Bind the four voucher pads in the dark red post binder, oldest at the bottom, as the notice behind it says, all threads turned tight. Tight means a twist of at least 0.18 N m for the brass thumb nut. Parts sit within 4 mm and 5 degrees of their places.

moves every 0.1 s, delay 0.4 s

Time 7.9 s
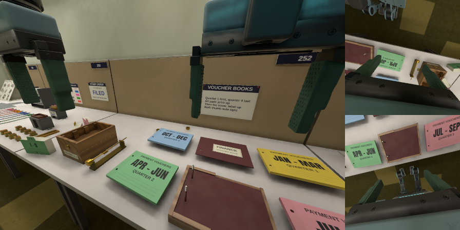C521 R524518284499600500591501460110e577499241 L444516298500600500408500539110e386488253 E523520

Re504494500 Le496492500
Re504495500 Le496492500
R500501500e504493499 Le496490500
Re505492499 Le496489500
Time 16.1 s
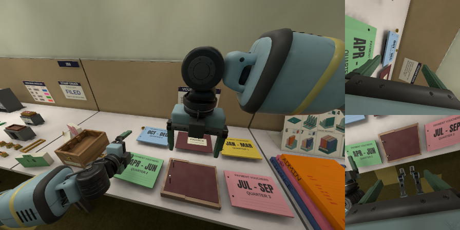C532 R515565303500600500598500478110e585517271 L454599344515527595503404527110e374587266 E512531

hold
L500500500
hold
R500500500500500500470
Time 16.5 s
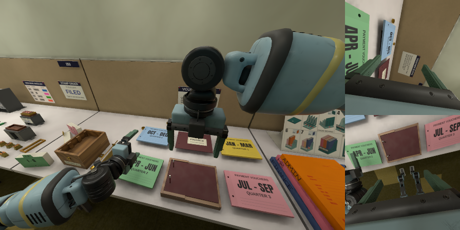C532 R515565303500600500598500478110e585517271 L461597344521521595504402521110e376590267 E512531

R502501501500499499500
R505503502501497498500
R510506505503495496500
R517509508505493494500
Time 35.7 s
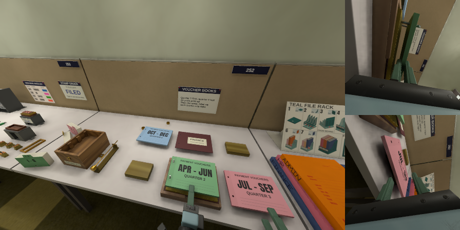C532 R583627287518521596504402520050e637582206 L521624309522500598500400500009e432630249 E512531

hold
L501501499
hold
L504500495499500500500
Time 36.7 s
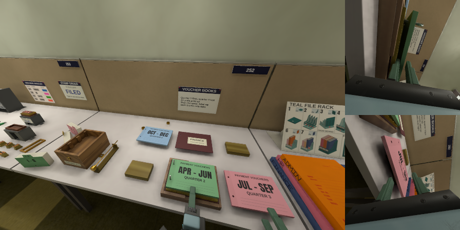C532 R583627287518521596504402520050e637582206 L522625307521501598500400501017e434631248 E512531

L499498491
L499499495
hold
hold
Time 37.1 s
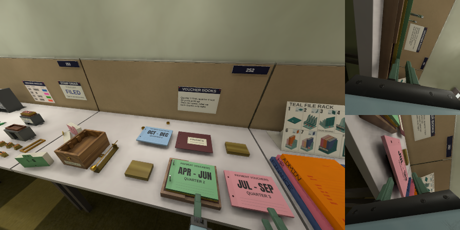C532 R583627287518521596504402520050e637582206 L526625300521501598500400501017e437632244 E512531

hold
R500502503
R501504507
R502505511
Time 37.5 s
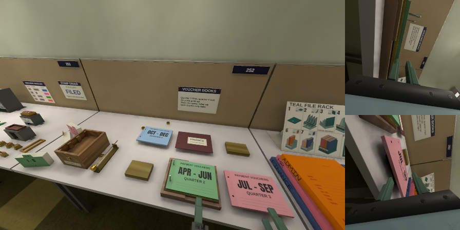C532 R583627287518521596504402520050e637582206 L526624297522501598500400501017e437632243 E512531

R503506514
R503505516
R503503515
R502502511
R501501507
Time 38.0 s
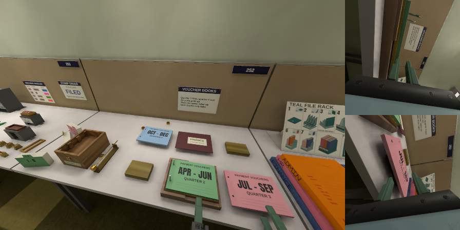C532 R583629290518521596504402520050e636583207 L526624297522501598500400501017e437632243 E512531

hold
R500500501
hold
hold
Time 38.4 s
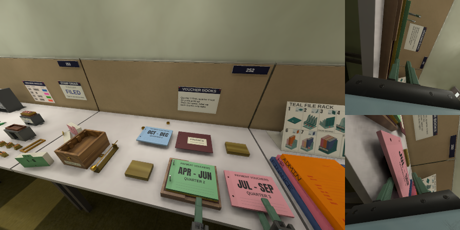C532 R584630295518521596504402520050e635584210 L526624297522501598500400501017e437632243 E512531

R500500500500500499460 L494498501499500500523
R500499500500500499460 L488496503
R500498499500500500460 L479492505497500501500
R500497499 L469489507495500501500e472497505
R500497499 L460485508495500501500e464494506
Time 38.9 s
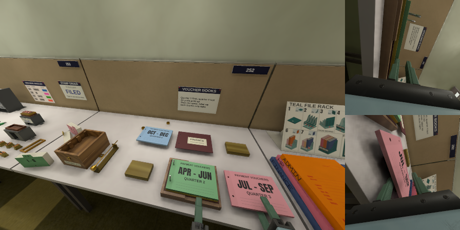C532 R585631297518521596504402520050e635584210 L526624297522501598500400501017e437632243 E512531

R499497499 L456484510494500502500e461492506
R498493499501500500500 L456484513494500502500e462490507
R497488500504501499500 L458485518494500501540e463487510
R494482502506501498500 L463488526494500501500e467484515
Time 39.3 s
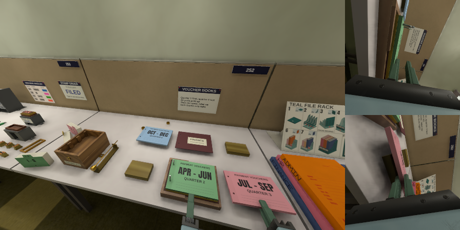C532 R585629297518520596504402520010e635584210 L516621299522506597501400506020e428631244 E512531

R490478503508501498500 L469492533495500501500e472482519
R484478504509501498500e493509513 L475495540496500501500e477481522
R476480504509501499500e489515519 L479497545496500501500e480481523
R467485506507501499500e482522524 L480498548496500501500e482480523
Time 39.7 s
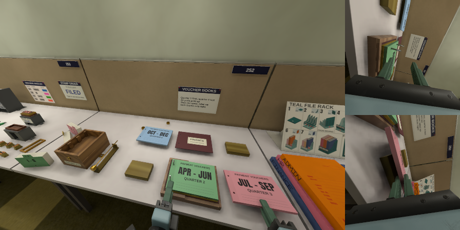C532 R584627296518518597503402518009e635584210 L498614305522515596504401515055e411627248 E512531

R460491508504500499500e476527528 L480499548495500501500e483479522
R455496510502500499500e470529531 L480499548495501501500
R451498510501500500500e464529532 L480498547496501501500
R449499510e459528532 L480498548496501501500
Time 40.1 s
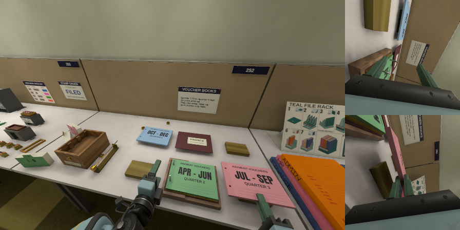C532 R577618298520506598501400506009e632588216 L486611322522522595505403522080e400619257 E512531

R449499511e457525530 L480499548496501501500
R450500510e456522526 L481500546496501500500
R453500509e457518523 L483502544496500500500
R458501509501500500500e460514519 L487509540497500501500
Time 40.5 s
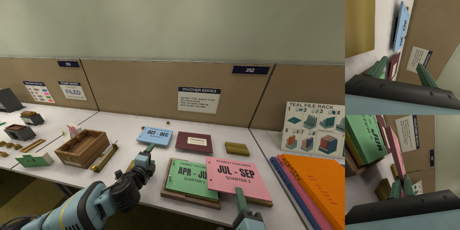C532 R557615302521502598500400502009e619600229 L478611343522529593507404528080e394609266 E512531

R463502508e464511514 L492515536498501501500
R471503506e472507509 L498520528
R479504504e480505506 L502522519499500500500
R487503502 L503518511
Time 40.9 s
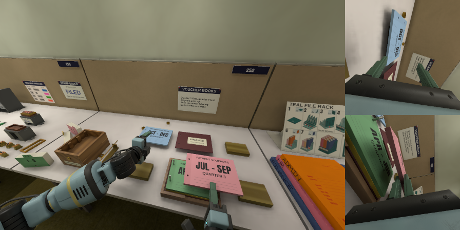C532 R535615307521501598500400502009e601610241 L470611364523535591508406534080e392602274 E512531

R492501501 L502511507
R496500501 L501505503
hold
hold
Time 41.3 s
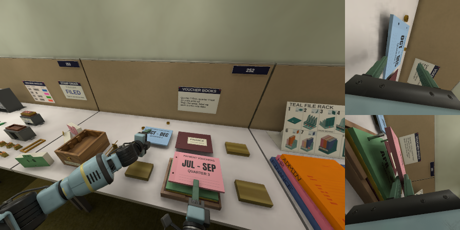C532 R522616310521501598500400501009e587613246 L468619377523537590509407536080e396602277 E512531

hold
R501501499
R501502498500500500500
R500503498
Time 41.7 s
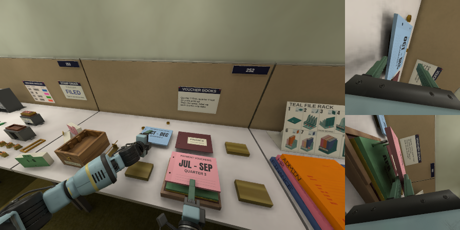C532 R520616310521501598500400501009e585614246 L468622379523537590509407536080e398603278 E512531

R500504498
R500505499500500500500
R500505500
R500504500
R500504500
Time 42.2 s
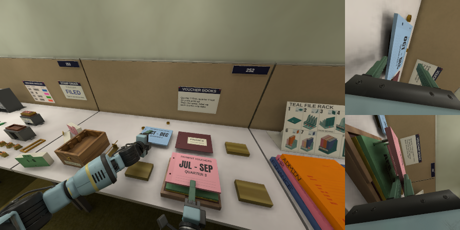C532 R520617309521501598500400501009e585614246 L468622379523537590509407536080e398603278 E512531

hold
hold
R500501500
R500500501
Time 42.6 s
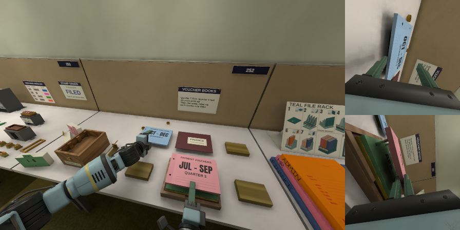C532 R520619309520500598501400500009e585615245 L468622379523537590509407536080e398603278 E512531

R500498501
R500496501
hold
R500500501
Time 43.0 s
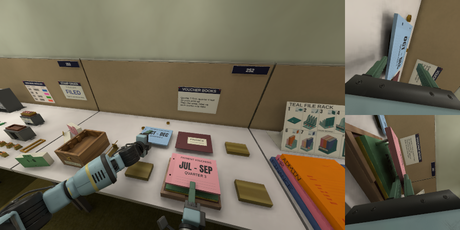C532 R520619309521500598501400500009e585615245 L468622379523537590509407536080e398603278 E512531

R500503500
R500504500
R500504500
hold
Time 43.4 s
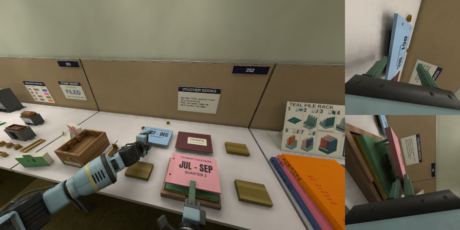C532 R520618309521502598500400502009e585615245 L468622379523537590509407536080e398603278 E512531

R500501500
hold
hold
hold
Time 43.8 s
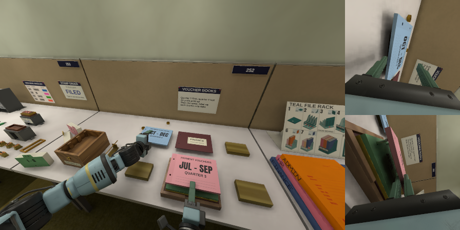C532 R520619309521501598500400502009e585615245 L468622379523537590509407536080e398603278 E512531

R500502500
R500504500
R500507500
R500509500e499500500
R500508500
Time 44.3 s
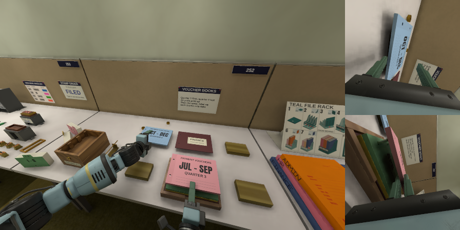C532 R520620310521501598500400502009e585615245 L468622379523537590509407536080e398603278 E512531

R500505500500500500510
R500502499500500500508
hold
R500501500
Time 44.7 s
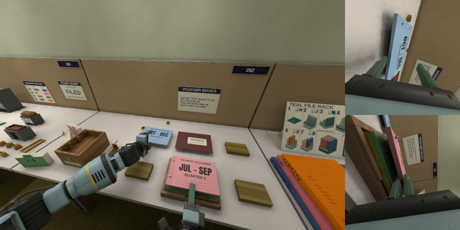C532 R520623310521501598500400501009e585616244 L468622379523537590509407536080e398603278 E512531

hold
R500500500
R501500498
R504499495
R508499491
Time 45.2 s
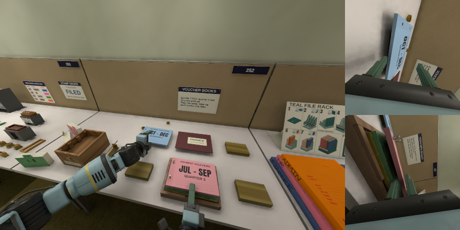C532 R520624310521501598500400501017e585616244 L468622379523537590509407536080e398603278 E512531

R511499487
R512499485
R509499484
R505498483
R502498486e502507488
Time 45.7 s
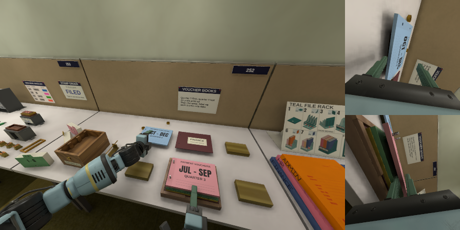C532 R523624307521501598500400502017e587616243 L468622379523537590509407536080e398603278 E512531

R500498490e500508487
R499499494
hold
hold
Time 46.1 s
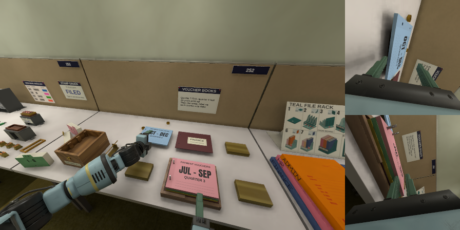C532 R526623300520501598500400501017e591616239 L468622379523537590509407536080e398603278 E512531

hold
L501502501
L501504503
L503507506
L504508509
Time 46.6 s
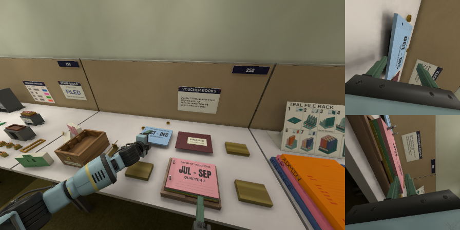C532 R526623297520501598500400501017e591618235 L468622379523537590509407536080e398603278 E512531

L504508510
L504507511
L503506511
L503504510
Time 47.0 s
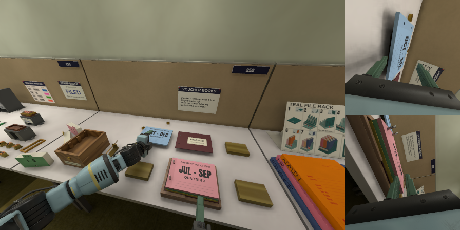C532 R526623297521501598500400501017e591618235 L469624381523537590509407536080e400603278 E512531

L501502508
L501501505
hold
hold
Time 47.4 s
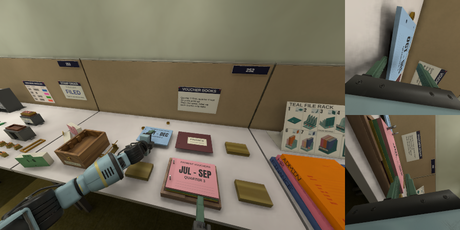C532 R526623297521501598500400501017e591618235 L471627385523537590509407536080e404604281 E512531

hold
R505498500500500500523 L500500500500500500460
R512496499 L500499500500500500460
R522492497 L500498499500500500460
R532489496 L500496499500500500460
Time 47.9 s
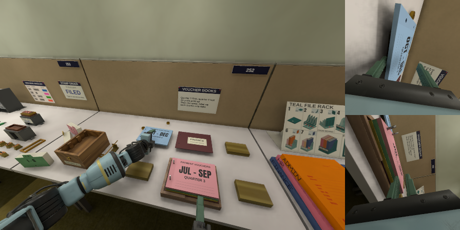C532 R526623297521501598500400501017e591618235 L471627388523537590509407536080e406604282 E512531

R540487496e539480489 L500496498500500500460
R545485496e543475487 L500495498500500500472
R547484497500499500500e544471483 L499496498
R546485500499498500500e543467480 L499499497
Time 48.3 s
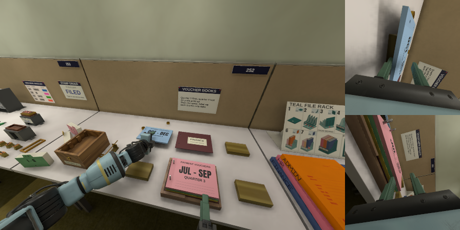C532 R531621297521501598500400501040e596617234 L471627387523537590509407536043e406603282 E512531

R542485509499496501500e540462481 L499496497501500501500
R538487518498494501500e536458483 L500493496503500500500
R534490527496492501500e531457485 L500490496507500498500
R531491534495489502500e527457486 L501488495511499497500
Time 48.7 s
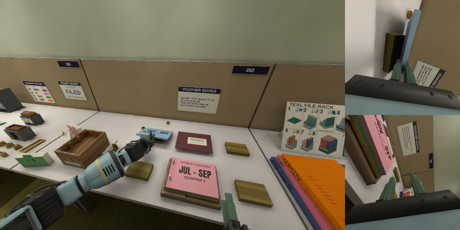C532 R550615295520502598500400502040e615606227 L471625387523537590508407536009e405603282 E512531

R529492537495488502500e521461488 L502487494513498497500
R528492537495488502500 L503486492514498497500
R525492533495489502500 L504486486513499497500
R521494527496490502500 L505490479511499498500
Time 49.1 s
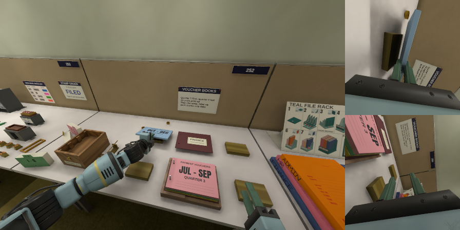C532 R567609303511506599501400506040e631589220 L471622385523532592508405531009e404604280 E512531

R515496519497493501500 L507492470509499498500
R509498512498496501500 L510495463506500499500
R504499506 L513497456503500500500
L513498452502500500500
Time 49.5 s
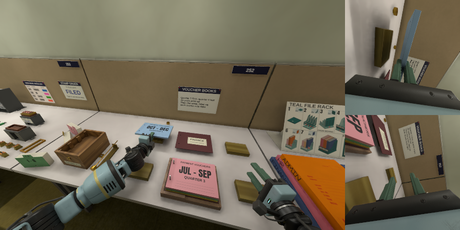C532 R580606318494514599503401514040e638574215 L472617381522513597503401512009e406612272 E512531

L513499451e496511474
L514499450501500500500e498510474
L515499451e502511473
L517499452501500499500e506511473
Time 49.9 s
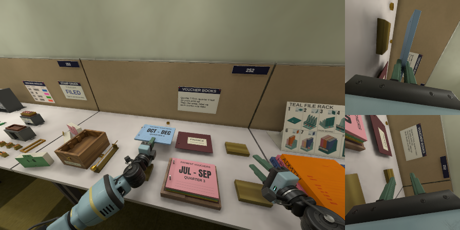C532 R585604324487516598504402517040e639571214 L476614368522504598501400503009e406619261 E512531

R500500500 L522500456e512512476
L527500460501500500500e519512480
L535500466
L540500471
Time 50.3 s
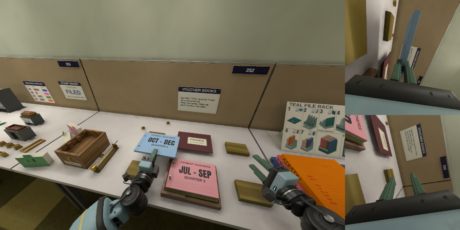C532 R584604324487516598504402517040e639571214 L482613343522502598501400502009e405624249 E512531

L542501473
L542501475
L538502478
L533503481e527503494
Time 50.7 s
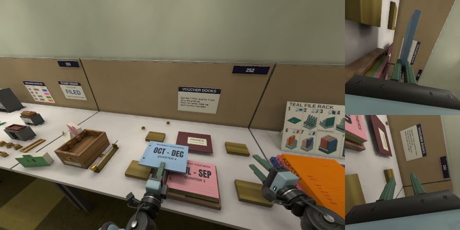C532 R584604324487516598504402517040e639571214 L494613326521501598500400501009e414629240 E512531

L525504486e519501497
L519503490
L512503493
L507502496
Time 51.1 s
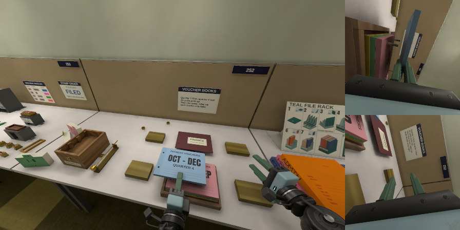C532 R584604324487516598504402517040e639571214 L511614315521501598500400501009e430633234 E512531

L503501498
hold
hold
hold
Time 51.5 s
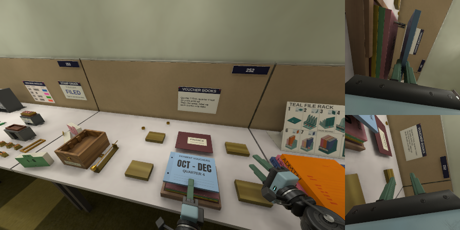C532 R584604324487516598504402517040e639571214 L520615310521501598500400501009e437634233 E512531

L501501501501500500500
L502502502
L502503502
L502504502
L501505501
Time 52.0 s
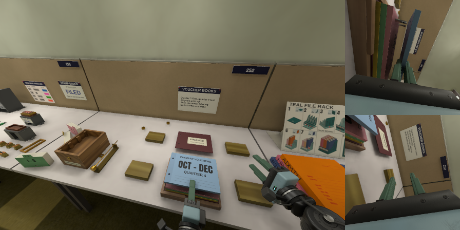C532 R584604324487516598504402517040e639571214 L521615309521501598500400501009e438634233 E512531

L500505500
L500504500
L500503500
hold
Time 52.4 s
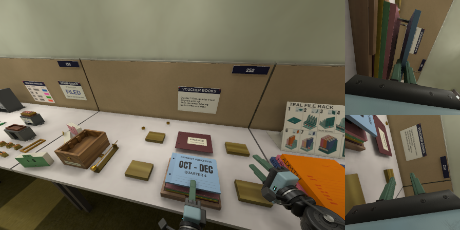C532 R584604324487516598504402517040e639571214 L522617310521501598500400501009e438634233 E512531

hold
hold
R497500503499498500540 L500502500
R494501507499496501500 L500503500
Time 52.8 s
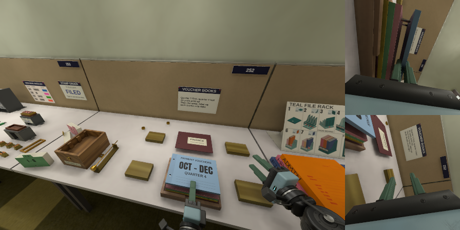C532 R584604324487516598504402517040e639571214 L522618310521501598500400500009e438634233 E512531

R489502513498494502500 L500504500
R484502519496491503500 L500504500500500500510
R479502525495488504500 L500502500500500500508
R475503528494486505500
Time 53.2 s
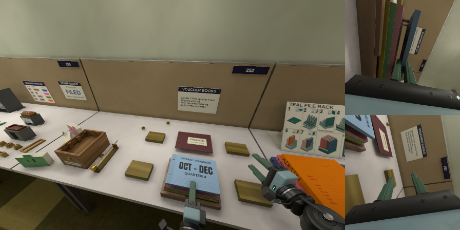C532 R583604325485517597504402518054e639571215 L522619310521501598500400501009e438634233 E512531

R474504530494485505500 L500501500
R474505530494485505500 L501501499500500500500
R475509528494487505500 L505500495
R477512526495490504500 L509500490
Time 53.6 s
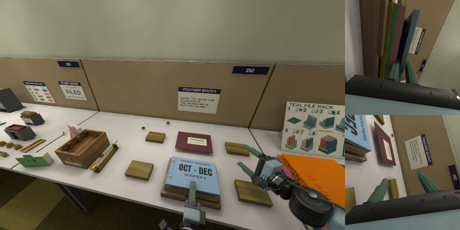C532 R576606334469521593506403524080e637572222 L522620310521500598500400500017e438634233 E512531

R481518522497493503500 L511500487
R485523520498495502500 L512500484
R489526515 L509499483
R492522511 L506498482
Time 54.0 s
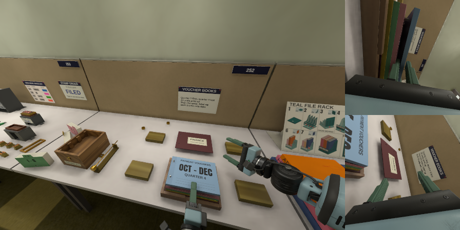C532 R565608347449526582508406534080e631572236 L523620309521500598500400500017e438634232 E512531

R495516507 L502497485
R497509505 L499498490
R498505503 L499499495
hold
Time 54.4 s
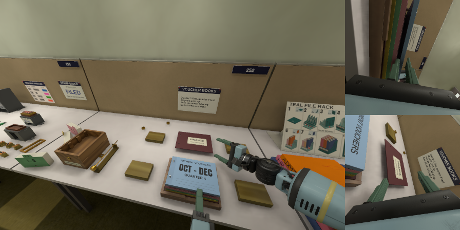C532 R559617354444526578508407537080e622580245 L527620303521500598500400500017e442634229 E512531

hold
hold
R499502502
R497505504
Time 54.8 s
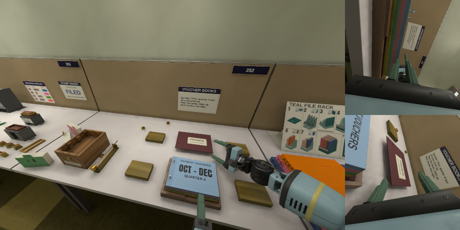C532 R557622357444526578508407537080e619584247 L527619298521500598500400500017e442634226 E512531

R494509507
R493511510
R492510511
R491508512
R491505512
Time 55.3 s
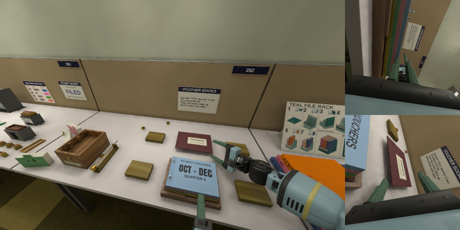C532 R556624358444526578508407537080e618585248 L527619298521500598500400500017e442634226 E512531

R492503512
R493502513
R492502512
R494502509
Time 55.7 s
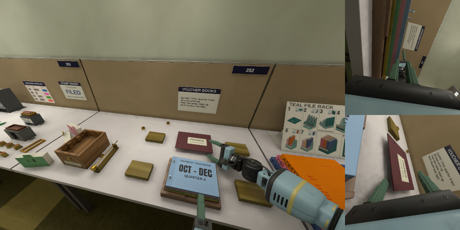C532 R552628363444526578508407537080e612589252 L527619298521500598500400500017e442634226 E512531

R496501506
hold
hold
hold
